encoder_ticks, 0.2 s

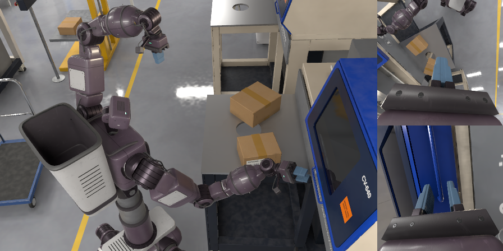R joints 31 9 37 87 84 41 -12, 590 -629 255, 23 -92 31, 24 -25 -94, 30. L joints 157 46 -97 81 -22 99 -102, 325 -35 702, 2 -12 -99, -16 98 -12, 0. Torso joints 351. Camera -342 -1117 1500, 43 59 -68, 76 -64 -8
2404,2152,2470,3043,3005,2516,1912,30,3837,2570,947,2966,1795,3172,893,0,351

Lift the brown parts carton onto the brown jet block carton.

2369,2124,2460,3104,3051,2451,1818,30,3809,2590,953,2994,1788,3094,975,0,351
